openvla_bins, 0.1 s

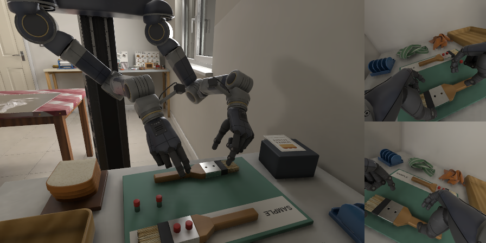R -4 116 535, 32 85 42, 30 33 -89, 39, tips 15 20 124, 24 73 125, 6 75 125, -10 40 62, -22 40 56. L 116 91 579, -42 88 20, -28 -33 90, 51, tips 15 -1 124, 15 -92 126, 6 -43 73, -10 -41 63, -22 -40 56. Base. Camera 355, 1 -94 -35

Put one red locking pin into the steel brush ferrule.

120 132 113 124 123 141 104 128 128 128 128 128 128 128 128 128 128 128 128 128 128 128 135 121 121 126 141 126 135 128 128 128 128 128 128 128 128 128 128 128 128 128 128 128 128 128 128
